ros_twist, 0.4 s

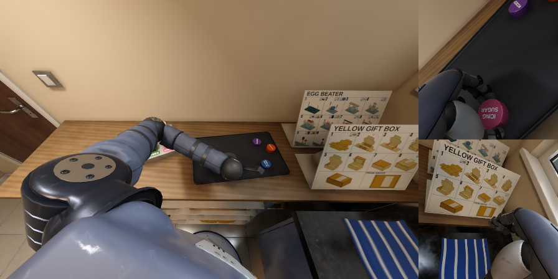R 379 -381 370, 0 0 -100, 100 0 0, 96, tips 15 -12 123, 21 106 124, 4 106 125, -13 107 122, -28 104 102. L 435 138 23, 0 0 -100, -88 -47 0, 41, tips 15 -17 125, 24 -73 126, 6 -73 126, -10 -40 66, -21 -39 60. Base. Head 34 50. Camera 114 42 634, 53 35 -77, 55 -83 0

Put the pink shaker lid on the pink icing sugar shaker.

right_twist: {linear: {x: 0.000, y: 0.000, z: 0.000}, angular: {x: 0.00, y: 0.00, z: 0.00}}
right_gripper: {position: 0.096}
right_thumb: {thumb_x: 0.000, thumb_y: 0.000, thumb_z: 0.000}
right_index: {index_x: 0.000, index_y: 0.000, index_z: 0.000}
right_middle: {middle_x: 0.000, middle_y: 0.000, middle_z: 0.000}
right_ring: {ring_x: 0.000, ring_y: 0.000, ring_z: 0.000}
right_little: {little_x: 0.000, little_y: 0.000, little_z: 0.000}
left_twist: {linear: {x: 0.000, y: 0.003, z: 0.006}, angular: {x: 0.00, y: 0.00, z: 0.02}}
left_gripper: {position: 0.023}
left_thumb: {thumb_x: 0.005, thumb_y: -0.067, thumb_z: -0.021}
left_index: {index_x: -0.005, index_y: 0.032, index_z: -0.010}
left_middle: {middle_x: -0.002, middle_y: 0.030, middle_z: -0.011}
left_ring: {ring_x: 0.000, ring_y: 0.000, ring_z: -0.008}
left_little: {little_x: 0.001, little_y: 0.000, little_z: -0.008}
cmd_vel: {linear: {x: 0.000, y: 0.000}, angular: {z: 0.000}}
head: {pan: 0.00, tilt: 0.00}
